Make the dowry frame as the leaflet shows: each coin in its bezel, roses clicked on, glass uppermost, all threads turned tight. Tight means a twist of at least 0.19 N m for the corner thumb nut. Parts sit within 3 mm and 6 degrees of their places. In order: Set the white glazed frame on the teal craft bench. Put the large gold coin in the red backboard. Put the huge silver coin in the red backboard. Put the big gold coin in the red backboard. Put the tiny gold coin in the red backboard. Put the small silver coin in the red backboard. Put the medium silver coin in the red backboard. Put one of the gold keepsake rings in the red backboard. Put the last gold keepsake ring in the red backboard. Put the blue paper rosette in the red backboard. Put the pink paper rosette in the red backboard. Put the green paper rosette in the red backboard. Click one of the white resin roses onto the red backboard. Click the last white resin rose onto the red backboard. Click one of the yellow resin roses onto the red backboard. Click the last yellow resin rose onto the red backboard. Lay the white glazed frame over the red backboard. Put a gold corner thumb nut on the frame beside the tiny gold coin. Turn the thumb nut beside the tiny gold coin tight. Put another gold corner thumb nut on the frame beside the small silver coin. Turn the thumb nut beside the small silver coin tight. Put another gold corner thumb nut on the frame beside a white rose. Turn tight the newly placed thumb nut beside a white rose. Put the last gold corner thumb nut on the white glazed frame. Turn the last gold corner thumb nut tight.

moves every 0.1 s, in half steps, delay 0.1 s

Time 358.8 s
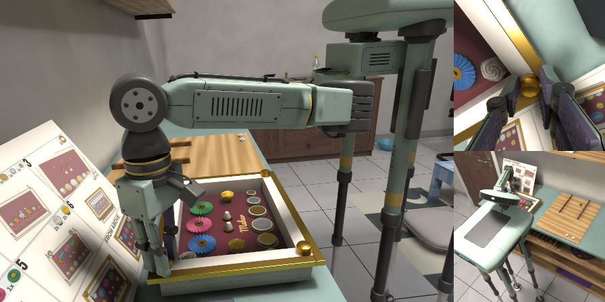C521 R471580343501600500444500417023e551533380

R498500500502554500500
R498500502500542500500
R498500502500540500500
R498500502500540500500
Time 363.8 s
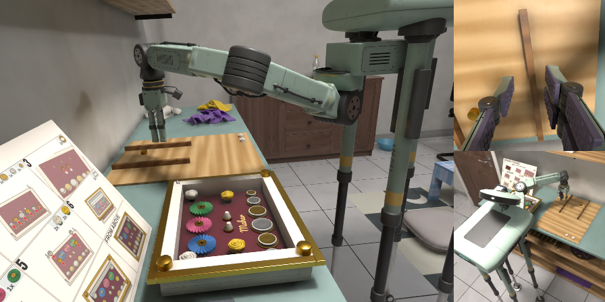C521 R440570478501600500499500400035e507519419

R423500578502472502500e448512606
R425506577502480502500e456518609
R429512571500488502500
R441526558500494502500
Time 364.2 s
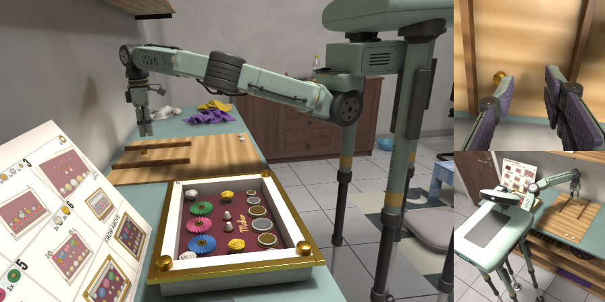C521 R424570495501600500520500402035e496522443

R460540539
R476542518
R489532504
R496520499
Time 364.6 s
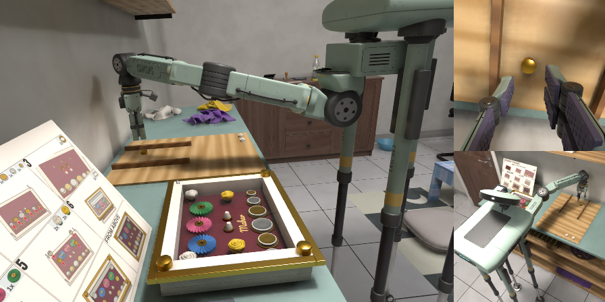C521 R415577505501600500523500403035e491528459

R500508498
hold
hold
hold
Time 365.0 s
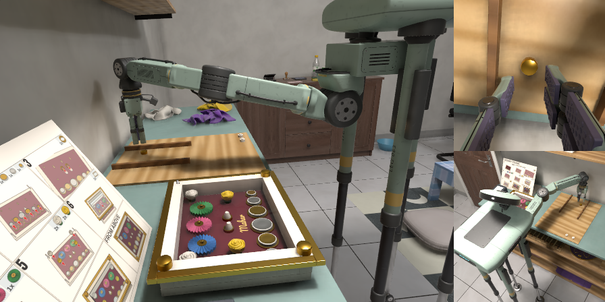C521 R414580505501600500523500403035e491530458

R504514501
R508528502500502502500
R508540502e500508478
R506544501e502510482
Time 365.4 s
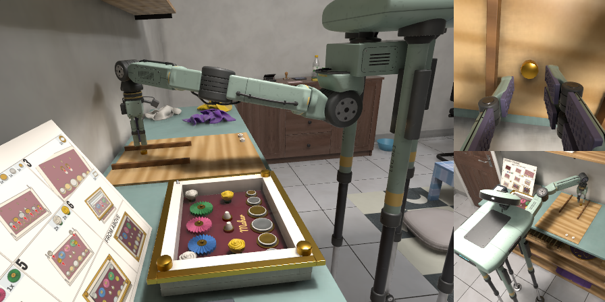C521 R415582505500600500523500403035e491531456

R504538501
R500526500
R500512500
hold
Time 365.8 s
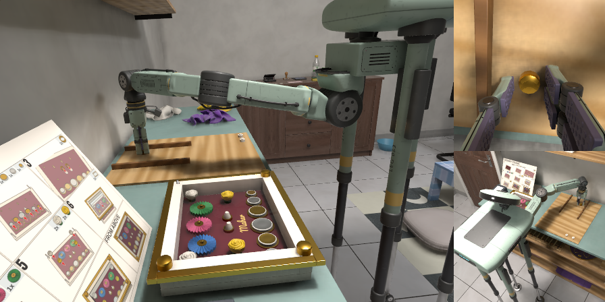C521 R416591505500600500522500402035e490533453

hold
R500500500500500500465
hold
hold
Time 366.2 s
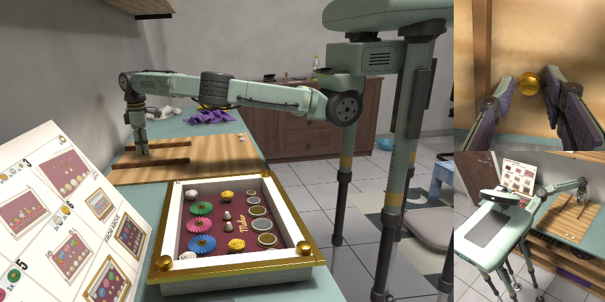C521 R416591505500600500522500402033e490533453

hold
hold
hold
hold
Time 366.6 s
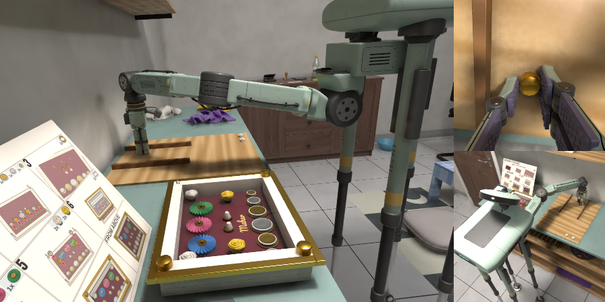C521 R416591505500600500522500402023e490533453

hold
R500486500
R500466500
R505440497
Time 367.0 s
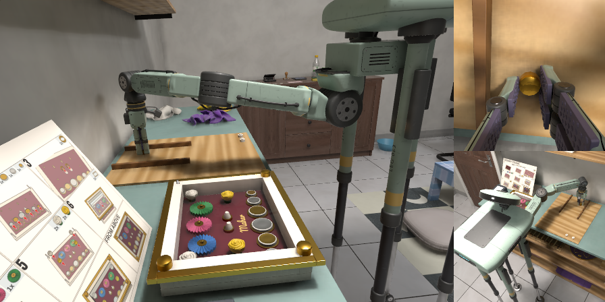C521 R416590505500600500522500402023e490533453

R510420490
R529420469500496500500e519450465
R547432450500490500500e528448432
R555460440500480498500e533460417
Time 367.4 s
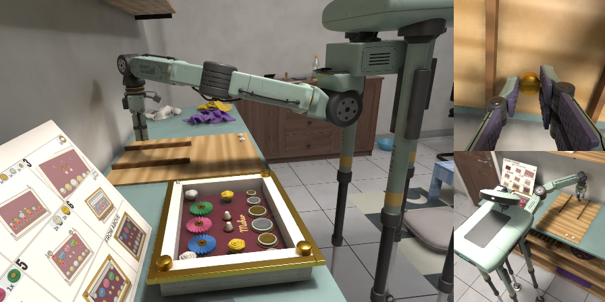C521 R419575502499600500523500403023e493525450

R557484442500470498500
R551500447500464498500
R547500450500462498500e529496435
R547500450500462498500e527508436
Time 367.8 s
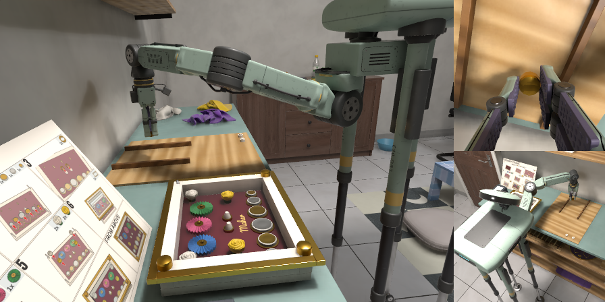C521 R430570490499600500542500409023e500518432

R546502452500462498500e531504439
R544502452500462498500e538492444
R545500450500462498500e535502446
R545500450500462498500e534516444
